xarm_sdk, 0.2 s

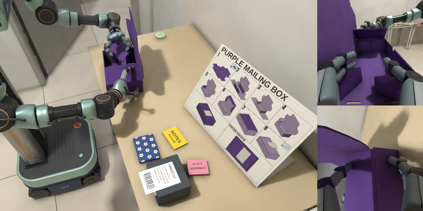R 500 -222 882, 58 76 -30, -4 -34 -94, 92, tips 0 -50 146, 12 47 147, -12 72 147. L 481 -24 882, -7 -99 -11, -99 8 -11, 59, tips 0 37 145, 12 -39 146, -12 -40 146. Base. Camera 384 -1003 1623, 18 62 -76, 96 -29 -1
right.set_servo_cartesian([500.2, -221.9, 881.7, -107.6, -9.9, -34.5])
right.set_gripper_position(621)
right.move_thumb(0.0, -49.9, 145.5)
right.move_index(11.5, 46.7, 146.6)
right.move_middle(-11.5, 71.9, 146.8)
left.set_servo_cartesian([481.0, -24.0, 881.6, -134.7, -81.2, -139.8])
left.set_gripper_position(396)
left.move_thumb(0.0, 36.6, 144.9)
left.move_index(11.5, -38.5, 146.4)
left.move_middle(-11.5, -40.0, 146.1)
base.move(0.0, 0.0, 0.0)

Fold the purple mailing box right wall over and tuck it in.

right.set_servo_cartesian([501.2, -221.3, 880.8, -107.6, -9.8, -34.4])
right.set_gripper_position(610)
right.move_thumb(0.0, -49.9, 146.5)
right.move_index(11.5, 45.7, 146.6)
right.move_middle(-11.5, 71.8, 146.9)
left.set_servo_cartesian([475.6, -22.2, 867.0, -134.2, -82.1, -140.3])
left.set_gripper_position(414)
left.move_thumb(0.0, 39.3, 145.0)
left.move_index(11.5, -38.4, 146.5)
left.move_middle(-11.5, -38.7, 146.2)
base.move(0.0, -0.1, 0.0)
